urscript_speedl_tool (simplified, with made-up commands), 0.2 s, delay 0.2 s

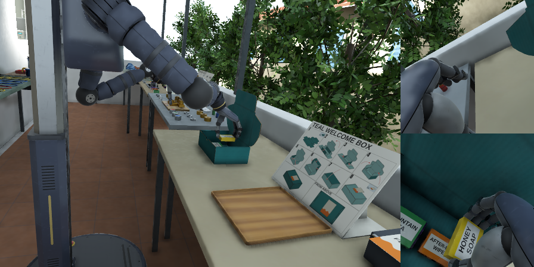R 152 329 1134, 0 100 0, 96 0 28, 60, tips 15 10 124, 20 85 125, 4 85 125, -12 84 122, -27 82 109. L -79 231 1402, 45 89 3, -81 42 -40, 96, tips 15 12 123, 21 -101 126, 4 -106 125, -13 -107 121, -28 -104 102. Base. Camera 1234, 3 28 96, 99 -11 0

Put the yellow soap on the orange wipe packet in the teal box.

right: speedl(in_tool([0.006, 0.001, 0.152, 0.00, 0.00, 0.04]), a=5)
right: rq_move(135)
right: set_thumb([0.000, 0.000, 0.000])
right: set_index([0.000, 0.000, 0.000])
right: set_middle([0.000, 0.000, 0.000])
right: set_ring([0.000, 0.000, 0.000])
right: set_little([0.000, 0.000, 0.000])
left: speedl(in_tool([0.000, 0.000, 0.000, 0.00, 0.00, 0.00]), a=5)
left: rq_move(0)
left: set_thumb([0.000, 0.000, 0.000])
left: set_index([0.000, 0.000, 0.000])
left: set_middle([0.000, 0.000, 0.000])
left: set_ring([0.000, 0.000, 0.000])
left: set_little([0.000, 0.000, 0.000])
set_base([0.000, 0.000, 0.00])
